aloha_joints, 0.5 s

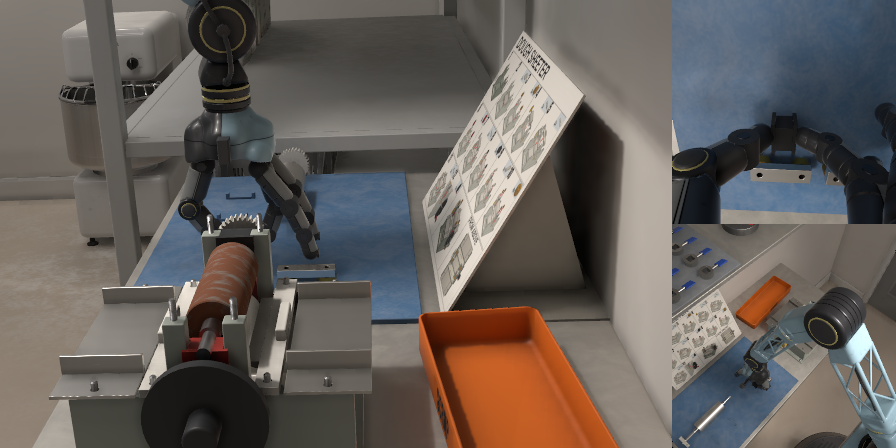R joints -1 39 7 120 -11 22 12, 611 70 52, 0 1 -100, 100 10 0, 19, tips 0 -23 175, 30 94 176, 0 20 178, -30 95 176. Torso joints 541. Camera 892 -1083 503, -12 93 -35, 99 12 -4
[-0.022, 0.681, 0.123, 2.091, -0.196, 0.378, 0.202, 0.13, 0.000, -0.023, 0.175, 0.030, 0.094, 0.176, 0.000, 0.020, 0.178, -0.030, 0.095, 0.176, 0.541]

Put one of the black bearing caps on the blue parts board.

[-0.026, 0.708, 0.116, 2.086, -0.193, 0.355, 0.210, 0.13, 0.000, -0.024, 0.175, 0.030, 0.095, 0.176, 0.000, 0.021, 0.178, -0.030, 0.095, 0.176, 0.541]
